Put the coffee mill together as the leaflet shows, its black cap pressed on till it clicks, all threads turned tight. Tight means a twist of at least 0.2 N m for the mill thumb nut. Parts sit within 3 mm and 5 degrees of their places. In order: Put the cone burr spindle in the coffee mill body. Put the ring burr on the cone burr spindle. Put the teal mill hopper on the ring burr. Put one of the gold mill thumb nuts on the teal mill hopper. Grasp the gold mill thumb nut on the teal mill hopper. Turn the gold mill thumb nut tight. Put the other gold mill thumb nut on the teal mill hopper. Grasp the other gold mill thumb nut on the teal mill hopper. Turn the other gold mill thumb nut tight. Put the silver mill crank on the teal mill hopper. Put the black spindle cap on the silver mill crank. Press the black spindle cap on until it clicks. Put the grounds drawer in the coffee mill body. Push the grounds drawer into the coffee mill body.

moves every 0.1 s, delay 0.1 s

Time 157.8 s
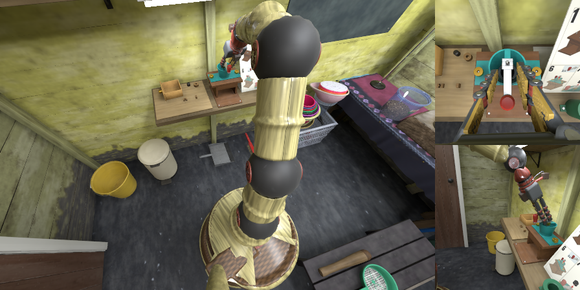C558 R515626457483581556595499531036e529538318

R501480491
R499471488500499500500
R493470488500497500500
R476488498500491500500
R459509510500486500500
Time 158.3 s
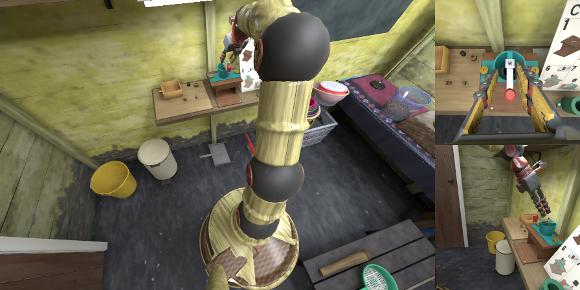C558 R513616453482581556594498533036e529535312

R451521518500484501500
R451520517501484501500
R453517514501484501500
R453517513501484502500
R453522514501484502500
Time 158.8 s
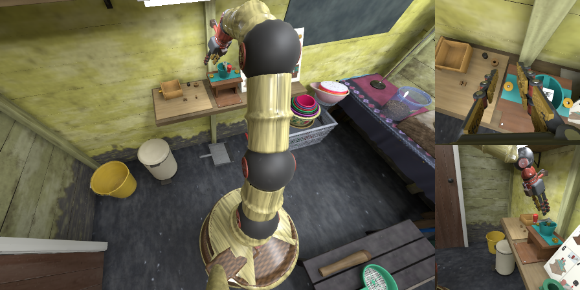C558 R490625461467581548581499558036e524543326

R456528514501485501500
R461534512501487501500
R466537510501489502500
R472537508501490502500
R477533507501492501500
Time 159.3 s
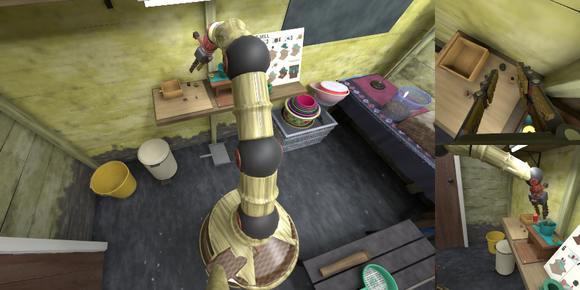C558 R468641469454581538564500577036e518556342

R483525505501495501500
R488516502501496501500
R494507500
hold
hold
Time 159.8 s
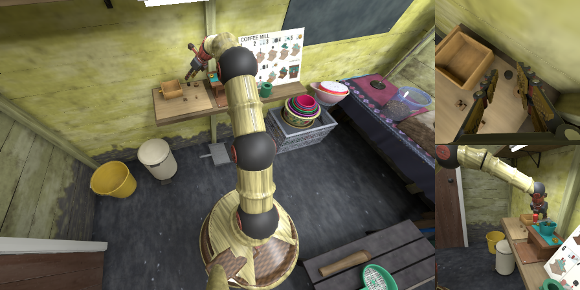C558 R460654472450580533556500583036e514565350

hold
R498506500
R496514502
R494521503
R494521503
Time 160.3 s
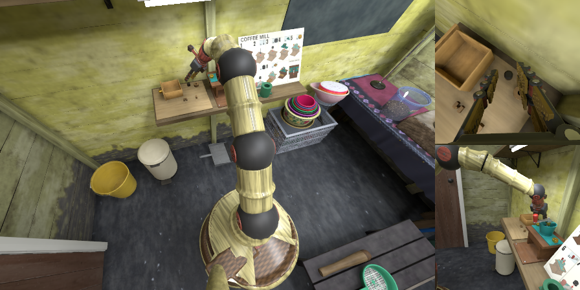C558 R459657473450580534556500583036e514567351

R495516501
R497509500
R499502500
hold
hold
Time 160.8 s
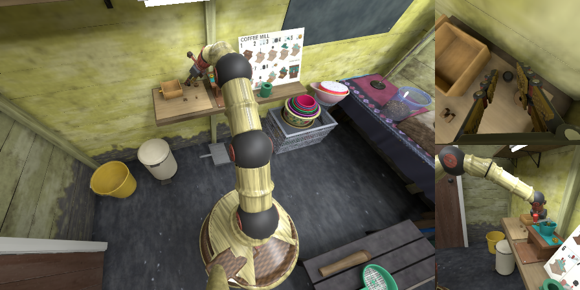C558 R457666474450580534556500583036e512572354

hold
hold
R500498498500500500464
hold
hold
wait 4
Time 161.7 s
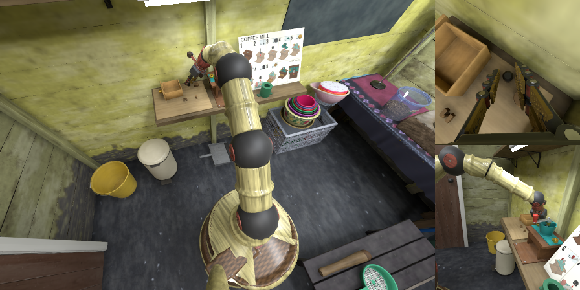C558 R457666474450580534556500583026e512572354

hold
R499498499
hold
hold
hold
R502489498500501500500
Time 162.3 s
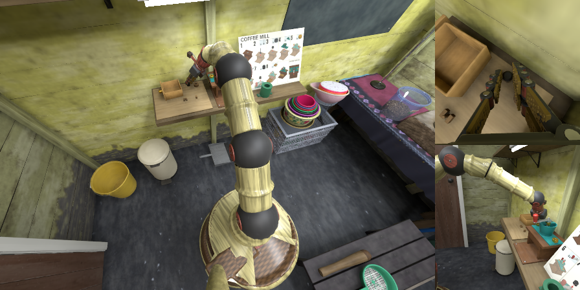C558 R456666474450580534556500583020e512572354

R504479498
R511470496500504500500
R520468493500507500500
R528464491500510500500
R533462490499512499500
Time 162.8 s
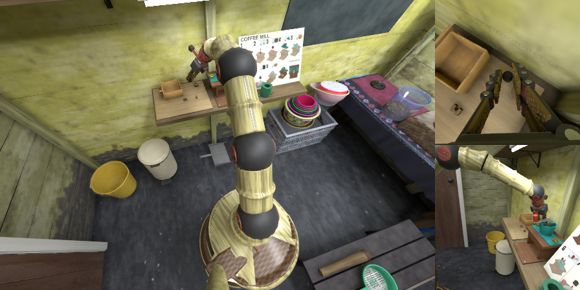C558 R461655473452579537561500579020e515565349

R536463490499513499500
R536464490500513499500
R537465489500513500500
R539465489499514500500
R540467489499515499500
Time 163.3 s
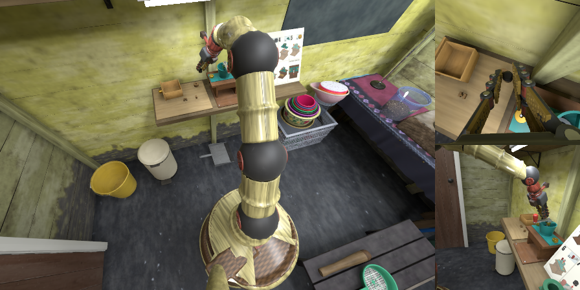C558 R480636468462579547578500563020e521550335

R540468489499515499500
R541468489500515499500
R541470490500514499500
R537478493499511499500
R531487498499507500500
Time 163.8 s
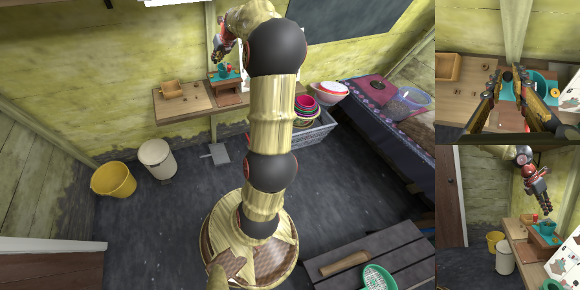C558 R502619463476579556592500539020e527540321

R522494502500504500500
R514497502
R507498501
R502498499500500499500
hold
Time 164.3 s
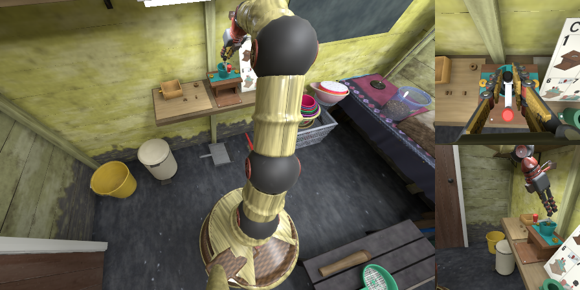C558 R513616463480580557595501533020e529539320

hold
hold
R500500499
R500502500
R500503500
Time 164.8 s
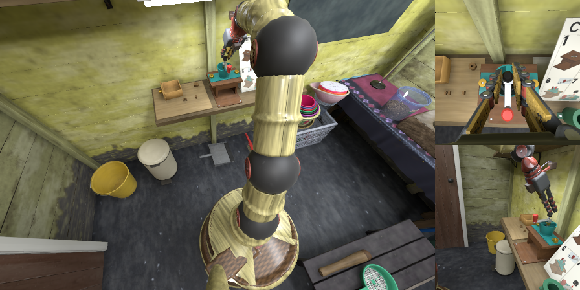C558 R513617463480580557594500533020e529539320

R500503499
R500503498
R500503498
R500504498
R500505499
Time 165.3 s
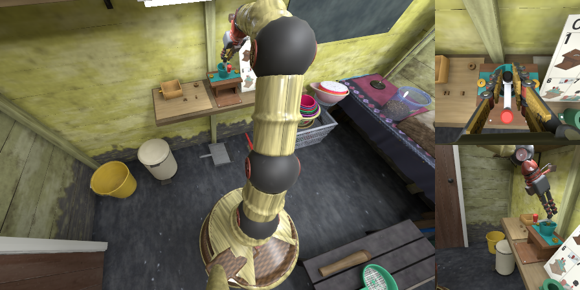C558 R513619463480580557594500533020e529540321

R500502499
hold
hold
hold
R499499498500500500514
